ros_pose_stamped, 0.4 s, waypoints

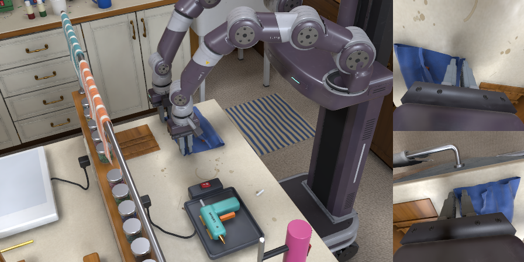R 521 -172 815, 1 -1 -100, -100 -2 -1, 18. L 514 17 816, -1 0 -100, 100 1 -1, 15. Base. Camera 823 1033 1780, -25 -72 -64, -93 36 -4
right_pose: {position: {x: 0.5212, y: -0.1715, z: 0.8151}, orientation: {x: 0.713, y: -0.701, z: 0.004, w: 0.000}}
right_gripper: {position: 0.0179}
left_pose: {position: {x: 0.5138, y: 0.0169, z: 0.8163}, orientation: {x: -0.703, y: -0.711, z: 0.002, w: 0.002}}
left_gripper: {position: 0.0153}
base: {forward: 0.0000, left: 0.0000, turn_left: 0.000}

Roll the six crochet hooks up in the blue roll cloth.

right_pose: {position: {x: 0.5218, y: -0.1717, z: 0.8111}, orientation: {x: 0.713, y: -0.701, z: 0.004, w: 0.000}}
right_gripper: {position: 0.0133}
left_pose: {position: {x: 0.5137, y: 0.0170, z: 0.8114}, orientation: {x: -0.703, y: -0.711, z: 0.002, w: 0.002}}
base: {forward: 0.0000, left: 0.0001, turn_left: 0.000}
